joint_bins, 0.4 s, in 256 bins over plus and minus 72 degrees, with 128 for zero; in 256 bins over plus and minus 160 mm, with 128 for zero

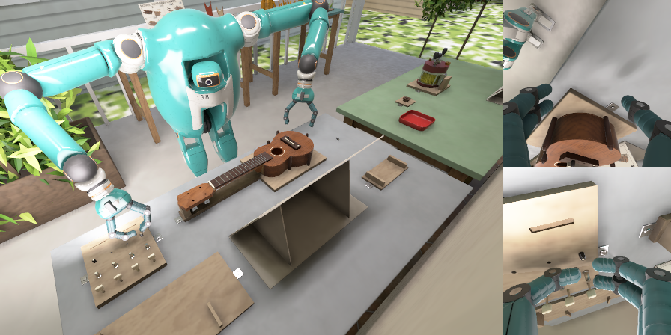R joints 43 89 -58 98 93 -33 -71, 490 -428 34, 47 23 -85, -3 97 25, 13, tips 0 -16 129, 12 14 131, -12 14 130. L joints 57 98 -72 134 -102 48 94, 332 306 59, 18 -21 -96, 76 64 0, 89, tips 0 54 145, 12 -53 147, -12 -53 147. Torso joints 478. Base. Camera 1004 -347 646, -63 37 -68, 54 84 -3

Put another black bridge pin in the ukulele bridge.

147 118 119 130 96 90 190 26 128 128 128 128 128 128 128 128 128 128 128 128 128 128 128 128 181 128 128 128 128 128 128 128 128 128 128 128 128 128
